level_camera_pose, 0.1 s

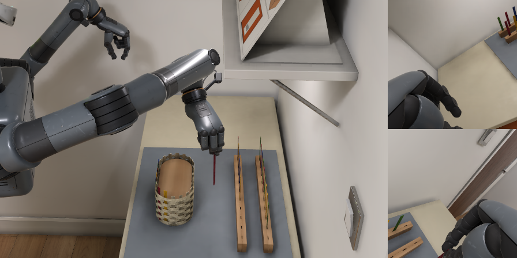R 56 869 1250, 8 100 -4, 40 -7 -92, 0, tips 16 41 123, 24 51 124, 6 44 68, -13 40 60. L -250 854 1792, 0 100 0, -99 0 -17, 5, tips 17 -32 124, 25 -61 125, 6 -44 75, -13 -40 67. Base. Camera 1134, 0 54 84, 100 0 0
R514717563508600496540493408000t500500500i500500500m500500500r500500500 L438713698500600500401500483005t500500500i500500500m500500500r500500500 B500500500

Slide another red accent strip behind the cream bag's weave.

R501719564507600493521492402000t502508497i499491496m500500498r500501498 L438713698500600500401500483004
